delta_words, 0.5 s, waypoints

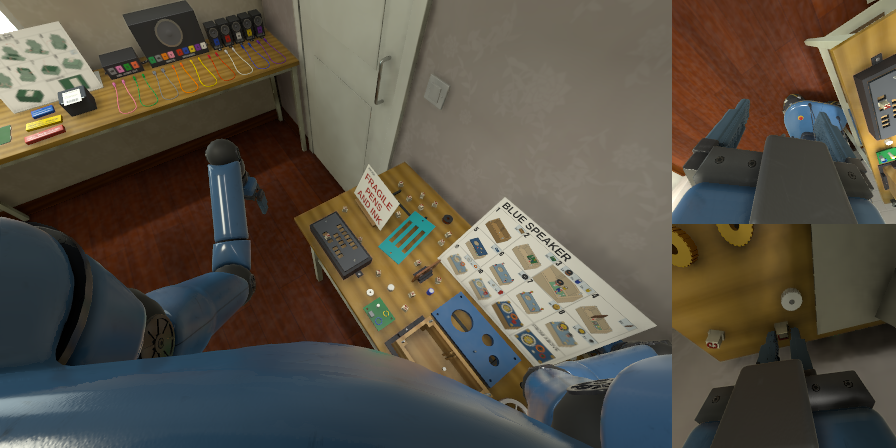R 747 855 70, 22 96 15, -46 -3 89, 20. L -277 699 480, 0 100 0, 98 0 -17, 94. Base. Camera 1642, 0 86 51, 100 0 0

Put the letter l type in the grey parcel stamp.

R left 1 tipaway 0 close 9 L right 0 B500500500
